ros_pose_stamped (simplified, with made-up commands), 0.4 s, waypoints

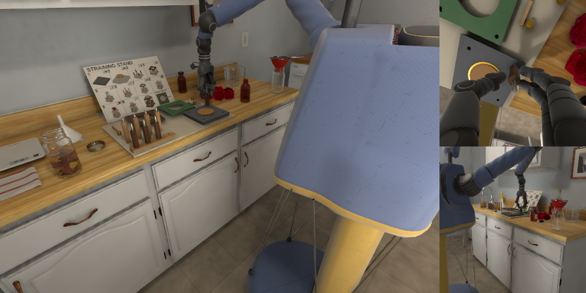R 712 -223 1016, 0 0 -100, 11 -99 0, 25, tips 0 -24 177, 15 23 178, -15 23 178. Base. Camera -36 776 1426, 48 -71 -52, -84 -54 -2
pose: {position: {x: 0.7118, y: -0.2230, z: 1.0159}, orientation: {x: 0.999, y: 0.053, z: 0.001, w: 0.000}}
gripper: {position: 0.0246}
thumb: {thumb_x: 0.0000, thumb_y: -0.0244, thumb_z: 0.1768}
index: {index_x: 0.0152, index_y: 0.0227, index_z: 0.1779}
middle: {middle_x: -0.0152, middle_y: 0.0226, middle_z: 0.1777}
base: {forward: 0.0000, left: 0.0000, turn_left: 0.000}

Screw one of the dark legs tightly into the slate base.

pose: {position: {x: 0.7105, y: -0.2235, z: 1.0164}, orientation: {x: 0.981, y: 0.194, z: 0.001, w: 0.000}}
gripper: {position: 0.0234}
thumb: {thumb_x: 0.0000, thumb_y: -0.0245, thumb_z: 0.1768}
index: {index_x: 0.0152, index_y: 0.0223, index_z: 0.1778}
middle: {middle_x: -0.0152, middle_y: 0.0232, middle_z: 0.1777}
base: {forward: -0.0002, left: 0.0001, turn_left: 0.000}
